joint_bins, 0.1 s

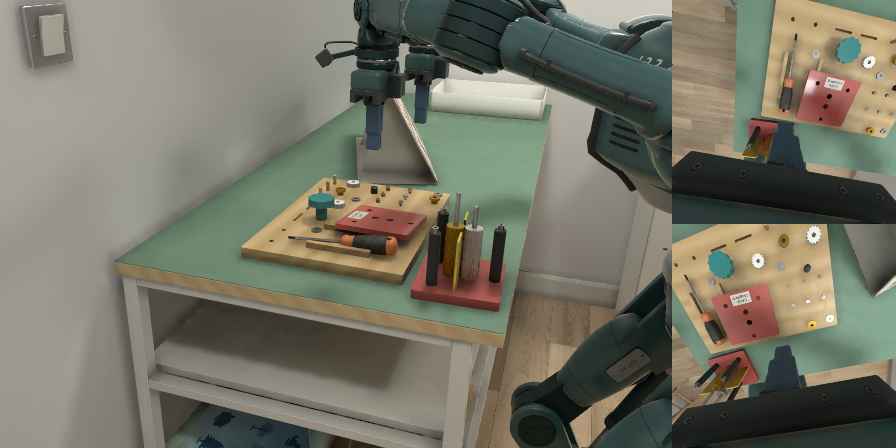R joints 111 58 -98 107 -75 93 59, 434 -261 1018, 1 6 -100, -19 -98 -6, 0. L joints 110 1 -101 67 -68 89 53, 493 -41 1023, 0 1 -100, -19 -98 -1, 0. Torso joints 357. Base. Camera 351 989 1310, 18 -90 -39, -98 -20 1

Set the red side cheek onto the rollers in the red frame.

121 126 120 124 123 114 124 0 121 122 123 123 123 122 128 1 129 128 128 128
